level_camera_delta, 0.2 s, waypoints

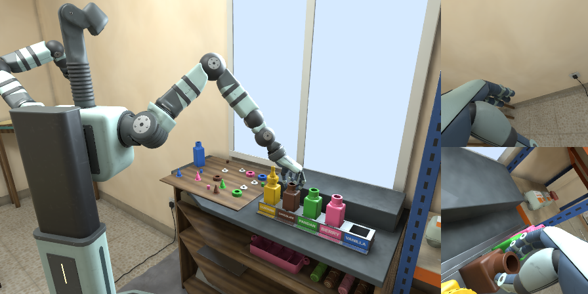R 243 458 916, 1 100 -1, 92 -2 -38, 26, tips 12 19 105, 20 58 105, 5 57 105, -9 36 47. L -664 199 1394, 0 100 0, -9 0 -100, 81, tips 13 10 103, 18 -89 104, 3 -89 105, -11 -90 102. Base. Camera 593, -1 32 95, 100 2 0

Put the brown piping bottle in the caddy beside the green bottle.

R500501500500502500501t500500500i500500500m500501500r500499500 L500500500500500500500 B500500500
